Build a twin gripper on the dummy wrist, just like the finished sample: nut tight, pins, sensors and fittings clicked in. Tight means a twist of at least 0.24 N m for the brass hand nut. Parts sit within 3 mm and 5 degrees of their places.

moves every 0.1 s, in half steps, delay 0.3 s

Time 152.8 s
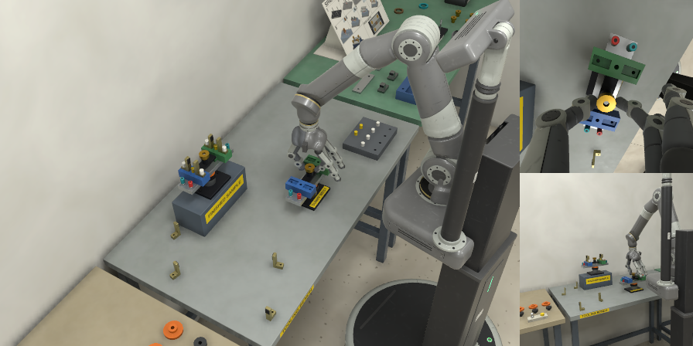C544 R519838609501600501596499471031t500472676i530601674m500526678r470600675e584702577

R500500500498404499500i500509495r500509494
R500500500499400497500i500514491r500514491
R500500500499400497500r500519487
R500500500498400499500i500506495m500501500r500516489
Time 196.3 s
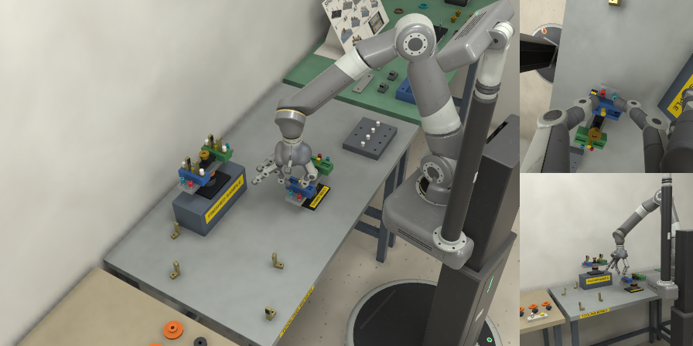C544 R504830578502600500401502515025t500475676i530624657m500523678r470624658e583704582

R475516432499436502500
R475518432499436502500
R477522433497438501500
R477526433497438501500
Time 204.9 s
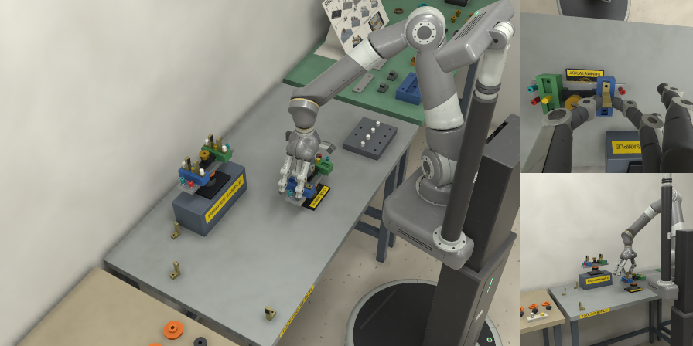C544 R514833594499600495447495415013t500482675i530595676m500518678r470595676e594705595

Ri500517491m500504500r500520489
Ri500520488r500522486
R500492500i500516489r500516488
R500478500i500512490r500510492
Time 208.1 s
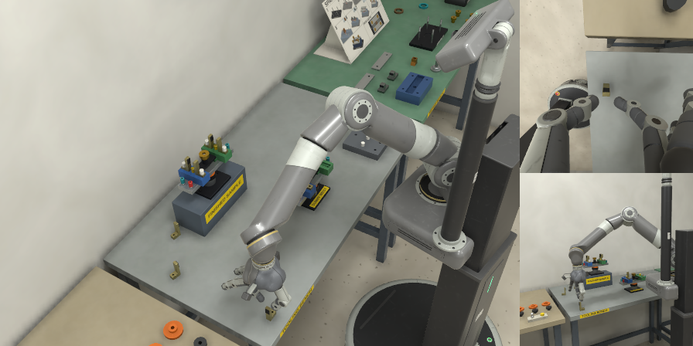C544 R482850485501600501417500556026t500475676i530625657m500524678r470624657e540730546

hold
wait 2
R500508500
R500518500500496500500
R500528500
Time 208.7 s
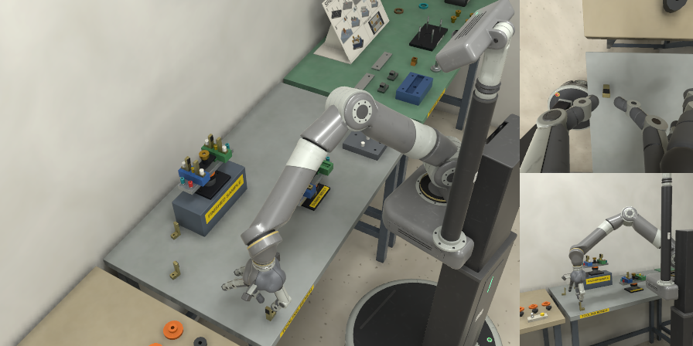C544 R481850486500600500417500556026t500475676i530625657m500524678r470624657e541730546

R500532500500496500500t500504500m500495499
R503526499m500494499
R502518501t500504500m500494500e491510505
Rt500504500m500495500
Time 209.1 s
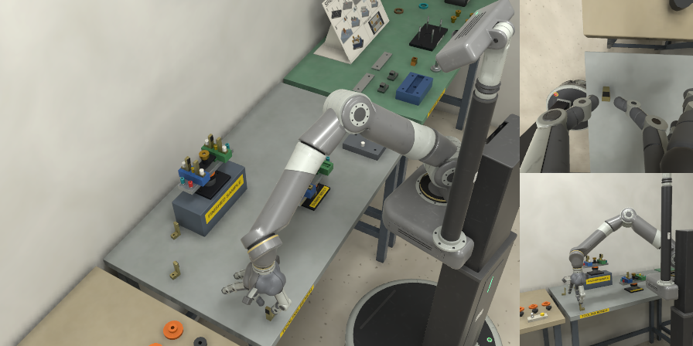C544 R481856485500600500416500554025t500475676i530625657m500523678r470624657e538733545

R500502500t500504500m500496500
Rt500504500m500495500
Rt500502499i500500501m500495498
Rt500508497i500496504m500485494r500495504
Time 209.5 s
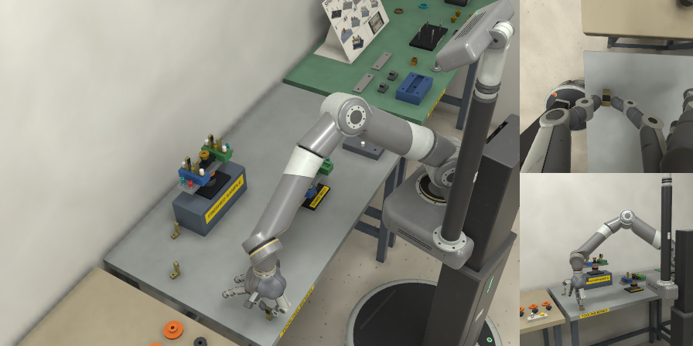C544 R481858485500600500416500554014t500480676i530625657m500517678r470624657e537734546

Rt500514494i500493506m500476489r500493506
Rt500516493i500493506m500475488r500493506
Rt500517493i500492506m500475488r500492506
Ri500492506m500475488r500492506
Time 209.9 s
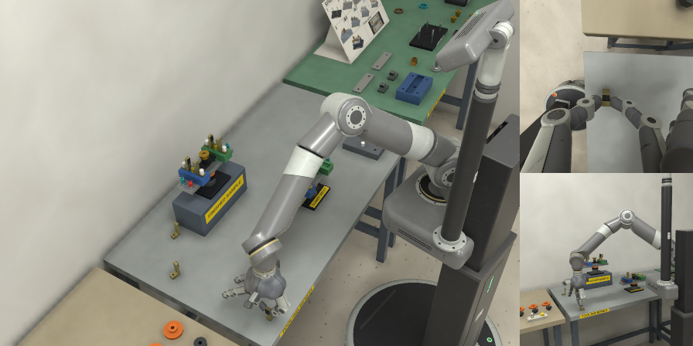C544 R481858485500600500416500554011t500481675i530622660m500515678r470621660e537734546

R500490504t500517493i500492506m500474487r500492506
R502478510500496500500i500492505r500492505
R507466534498490499500i500492505r500492505
R513458560498484499500i500492505r500493504
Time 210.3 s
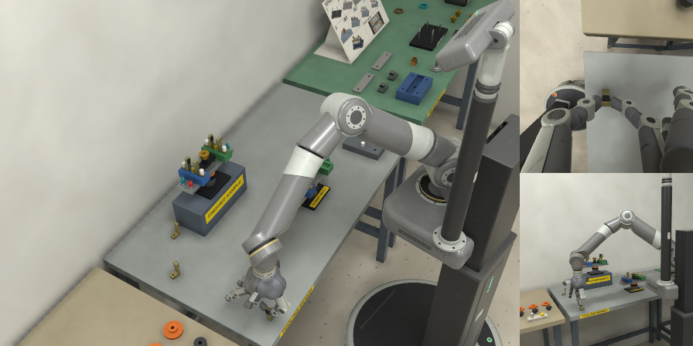C544 R481858486500600500416500554010t500482675i530612667m500515678r470612667e538734546

R517452584498474499500i500492505r500493504
R522452599498466499500
R521456606497460497500
R520460607498456495500i500499500r500497501
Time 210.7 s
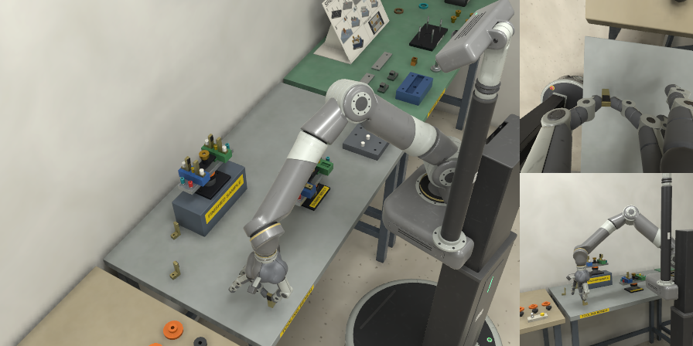C544 R484849498500600499409501542010t500482675i530603673m500515678r470603673e544726556

R521462606498454495500
R522464604498452495500i500499500r500497501e544478570
R520466603498452495500i500497501r500497501
R519470605498450495500
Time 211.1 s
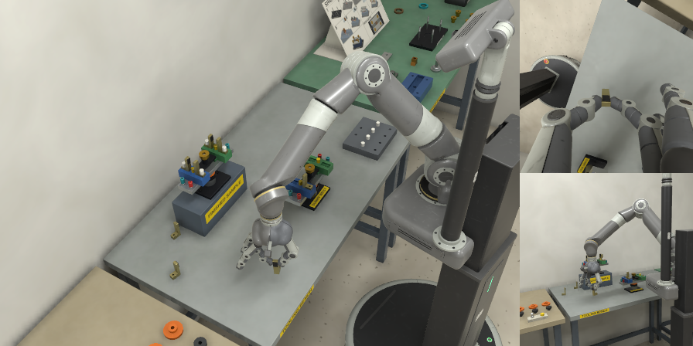C544 R489840521502600497401502511010t500482675i530599675m500515678r470598675e555717571

R520472603499450493500i500497501r500498501
R521472601501450494500
R520474603500452496500
R521476606501452494500
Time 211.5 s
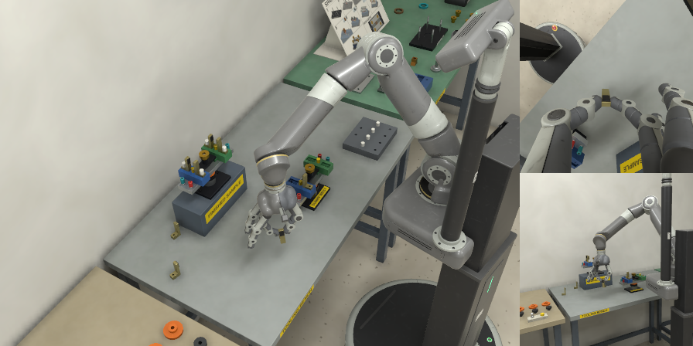C544 R494833543506600497404505472010t500482675i530596676m500515678r470595676e565713584

R522478608501454494500
R519482609501456494500e535498535
R521484610502458495500e533500534
R522490608502462496500
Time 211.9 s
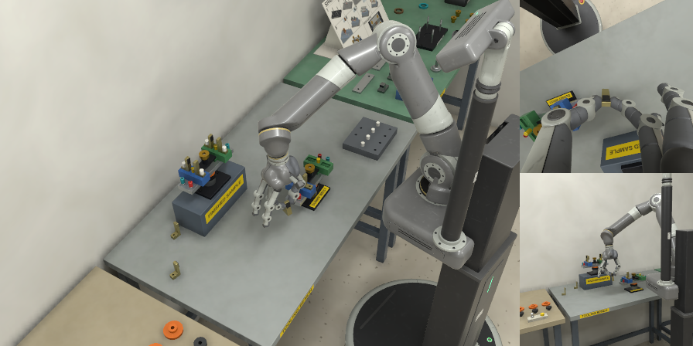C544 R499827567510600499421507439010t500482675i530595676m500515678r470595676e575710591

R520500594502472496500
R514508576503480497500
R509514550503486499500
R506514527
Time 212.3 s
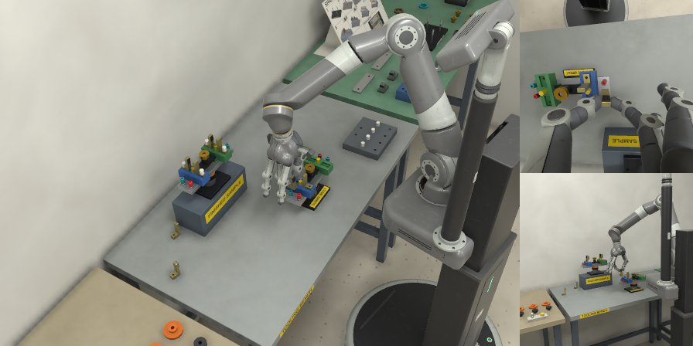C544 R504825590512599503441509420010t500482675i530595676m500515678r470595676e582710598

R502510510501498498500
hold
hold
R500498500502500501500
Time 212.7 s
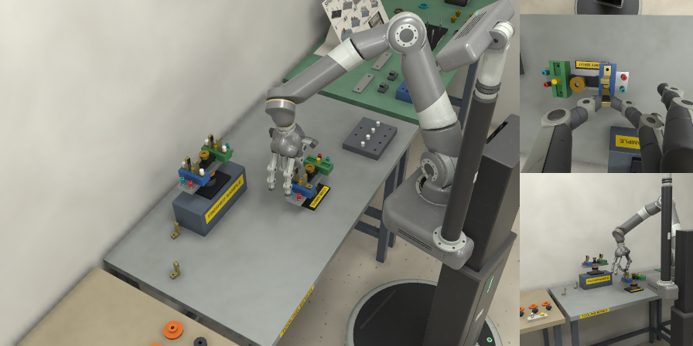C544 R505828597513599504447510416010t500482675i530595676m500515678r470595676e582711601

hold
hold
hold
R500502500
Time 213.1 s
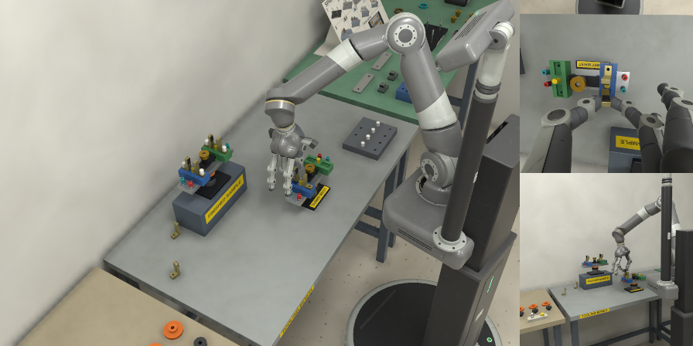C544 R505828597513599505447511416010t500482675i530595676m500515678r470595676e582711600

R497506501499498497500
R497508501
R497508501499498497500
R500508500
R501508498
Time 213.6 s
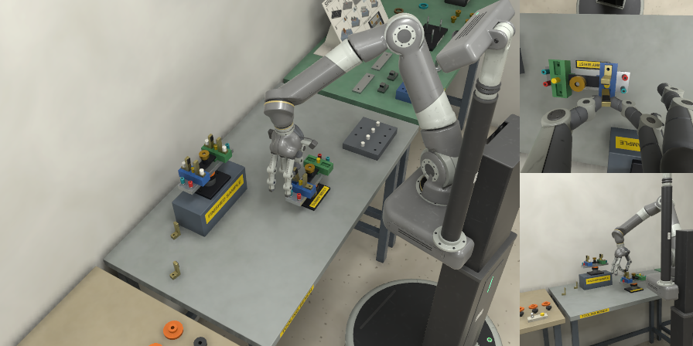C544 R505829597514599504448511415010t500482675i530595676m500515678r470595676e581712601

R500506500
R496502498
R492500499
R492500499
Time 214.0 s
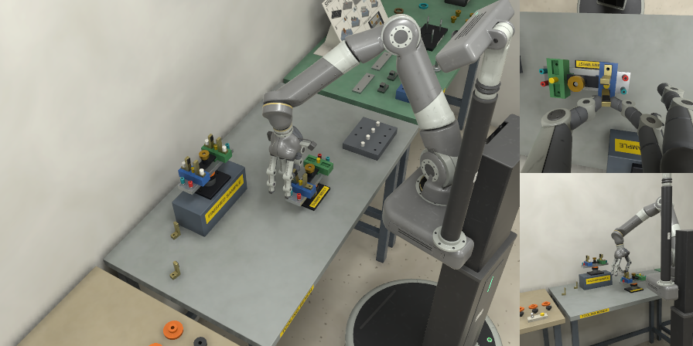C544 R505831597515599504448511415010t500482675i530595676m500515678r470595676e580713602

R496500500498500504500
R504500502496500509500
R507500503494500513500
R507502503494500515500
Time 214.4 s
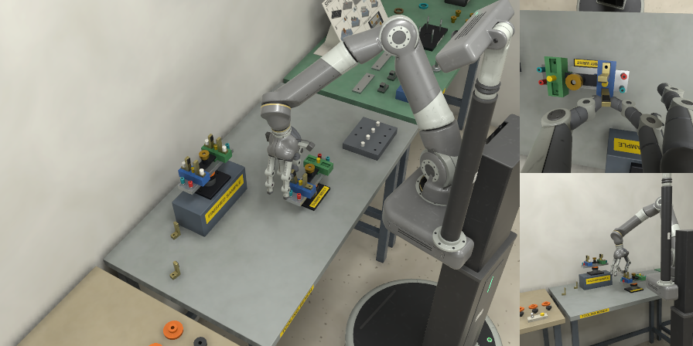C544 R503831597514599504448511415010t500482675i530595676m500515678r470595676e579713603

R507502503492500514500
R509502504493500512500
R507502503495500511500
R505504502
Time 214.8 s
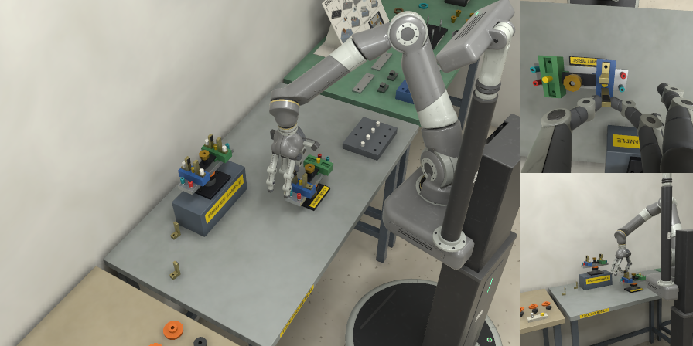C544 R505831598504600499448501415010t500482675i530595676m500515678r470595676e586711603

R504504502
R502506501
R502504501
R502502501
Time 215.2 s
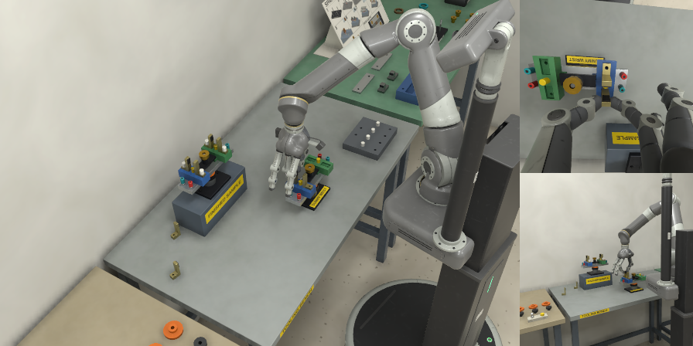C544 R506832598499600497448497415010t500482675i530595676m500515678r470595676e590710603

hold
hold
R500500500t500513495m500480491
Rt500504499m500493498
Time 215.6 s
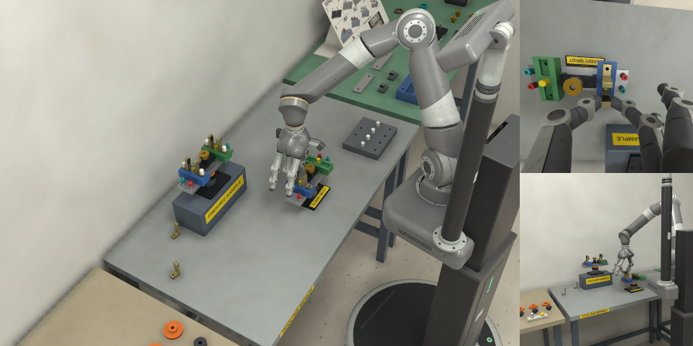C544 R506833598499600497448497415010t500482675i530595676m500515678r470595676e590710603

Rt500499500m500501500
Rt500498500m500502500
R500500500t500497500m500503500
Rt500496500m500503500
Rt500494500i500514492m500506500r500515492
Rt500496500i500517491m500504500r500520489
Rt500498500i500517490m500503500r500523485
R500492500i500514490r500515489
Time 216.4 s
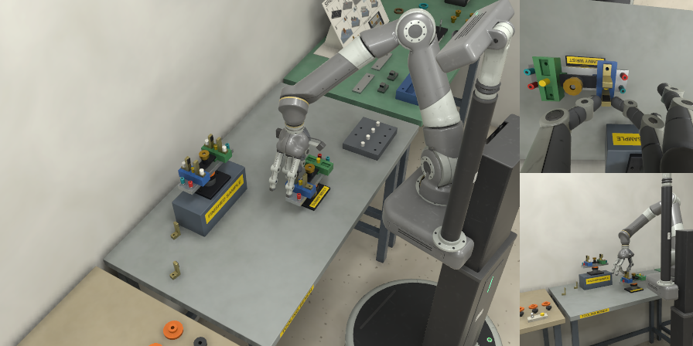C544 R506833598499600497448497415018t500478675i530595676m500519678r470595676e590710603

R500480500i500513490r500510492
R498466505r500506495
R491454511r500504497
R474454528i500503498
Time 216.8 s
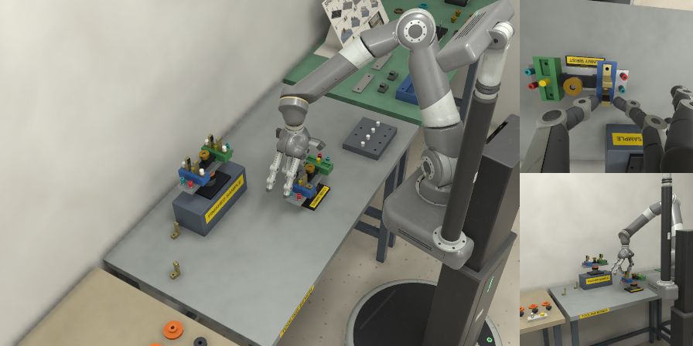C544 R506831598499600497448497415025t500475676i530616664m500523678r470619661e591709602

R457464549r500501499
R452488555i500501499
R458512549
R474520530r500503497e475528533
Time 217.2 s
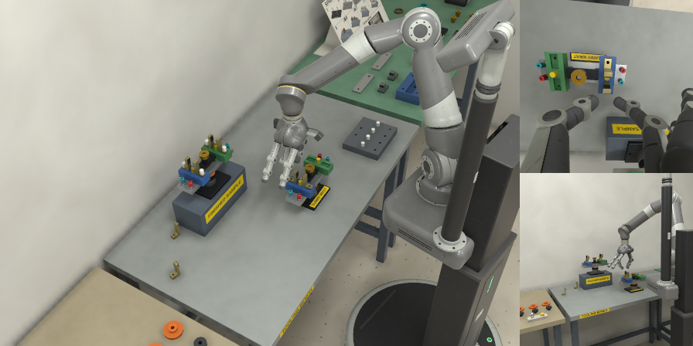C544 R502822603499600497448497415025t500475676i530625657m500523678r470625657e590709603

R488520512i500503497
R496514505
hold
hold
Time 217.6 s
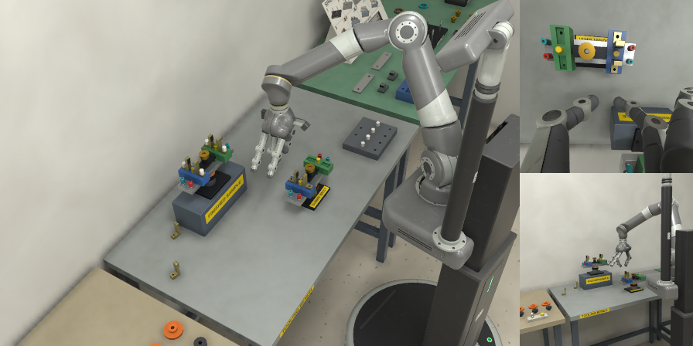C544 R494824611500600497448497415025t500475676i530621660m500523678r470622660e585715609

hold
Ri500504496 B500500501
B502500508
B505500519
B507500531
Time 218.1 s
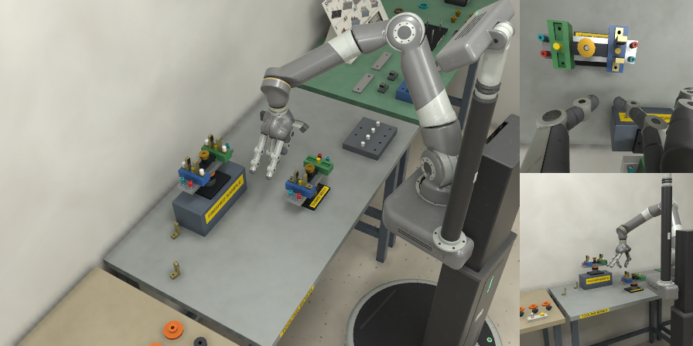C544 R494825612499600497448497415025t500475676i530622659m500523678r470622659e585715610

R499500497 B509500542
B512501552
R499500497 B514501561
B515501567
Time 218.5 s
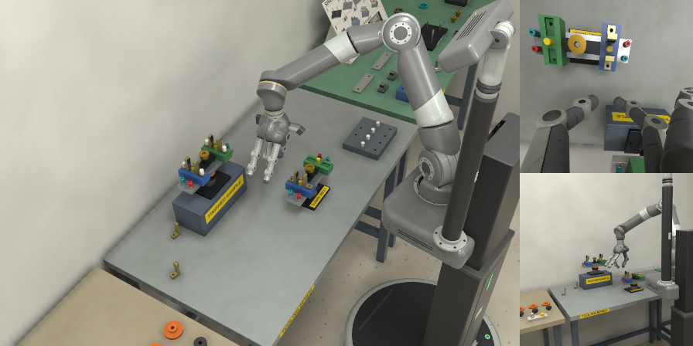C544 R490825606499600497452497412025t500475676i530622660m500523678r470622659e580715609

B517501571
B517501574
B517501577
R501500498 B518501576
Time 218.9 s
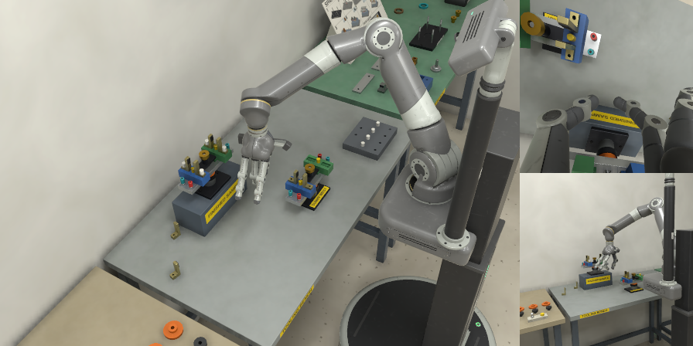C544 R477825584500600497469497405025t500475676i530622660m500523678r470622659e566715603

B517501573
B516501568
B514501562
B512501554
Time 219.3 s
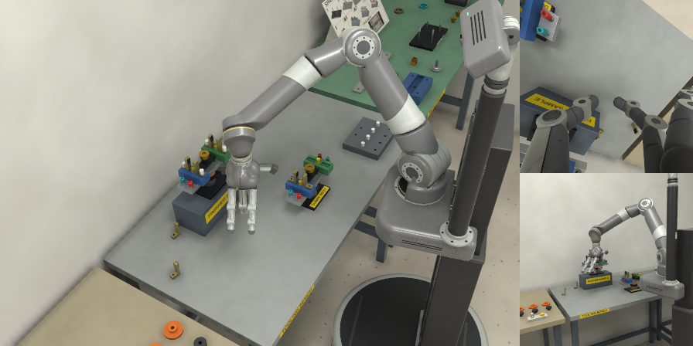C544 R466825550501600497494497400025t500475676i530622660m500523678r470622659e545715590

R499500502 B510501545
B508501534
B506500522
R501498503 B503500510
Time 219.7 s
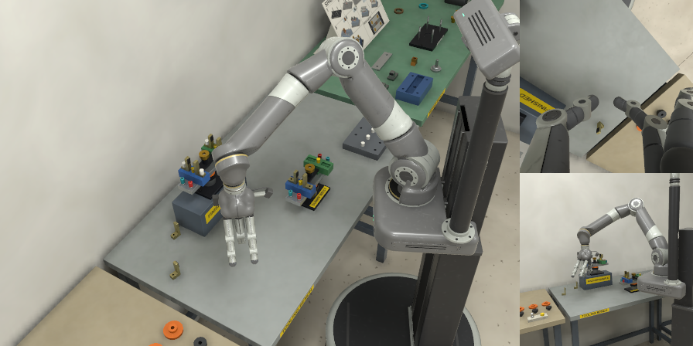C544 R464825525501600497513497401025t500475676i530622660m500523678r470622659e535715579

R500498504
hold
hold
hold
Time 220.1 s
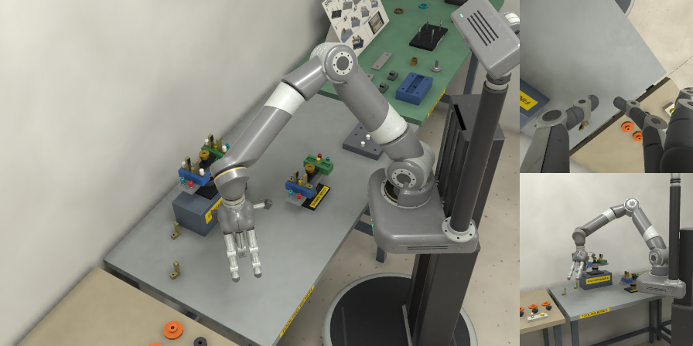C544 R464825517501600498518497402025t500475676i530622660m500523678r470622659e532715576

R493492506500506500500m500501500
R485484515500514500500
R469484530499526502500
R454488541501538503500
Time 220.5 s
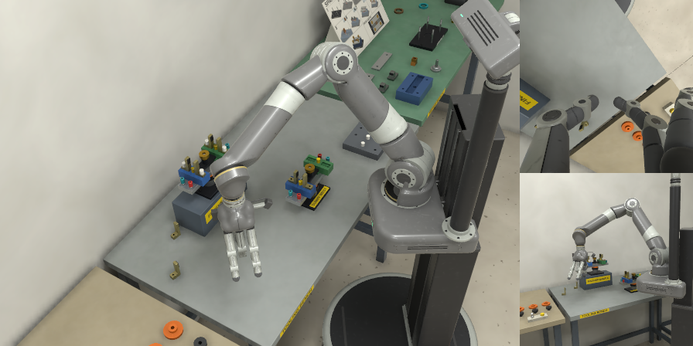C544 R464825518501600497518497402025t500475676i530622660m500523678r470622659e533715577

R443496549500552504500
R441506550502562505500
R444512552502566505500
R446514548502568505500
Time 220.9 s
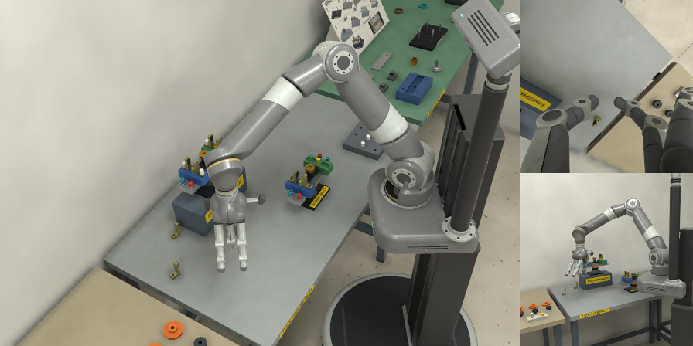C544 R455822525499600497494497400026t500475676i530622660m500524678r470622659e532715577

R447516546505570504500
R447518545505570504500e473520492
R450522544505570504500e471524492
R452522544505570504500e469526486
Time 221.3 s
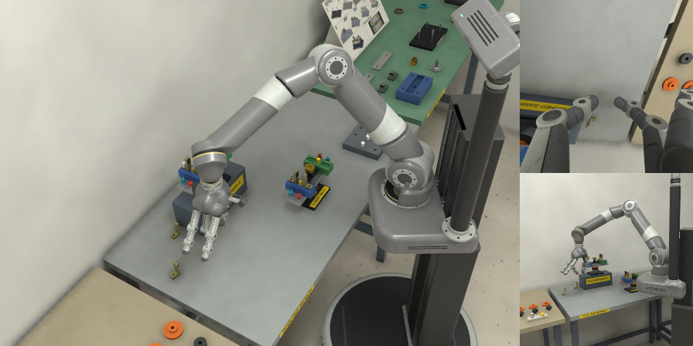C544 R443824536495600500445498417026t500475676i530622660m500524678r470622659e528719575

R452524540507570503500e464530482
R452524540507570503500
R451526542505570502500
R450528544506568501500
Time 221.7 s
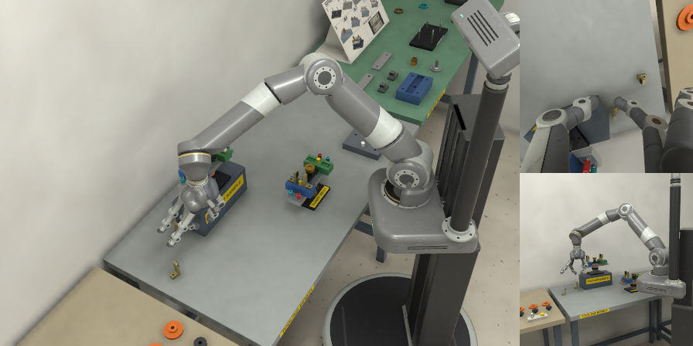C544 R433829545495600506412499452026t500475676i530622660m500524678r470622659e522723574

R448532543504568500500
R448536543504568500500
R447540545505564498500
R447542545505558498500
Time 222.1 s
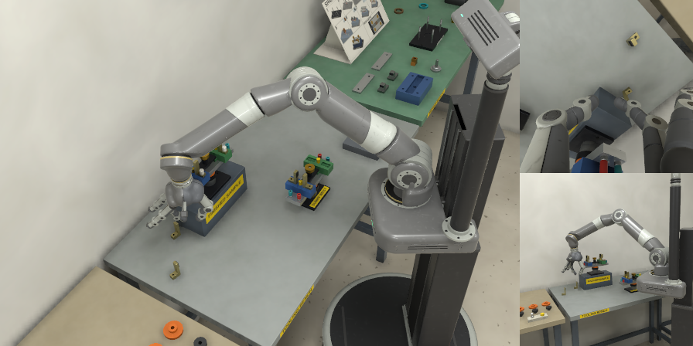C544 R421835556501599513401500511026t500475676i530622660m500524678r470622659e510736569

R455544537504548500500
R465540530503536499500
R478530521502522501500
R489522510502512501500
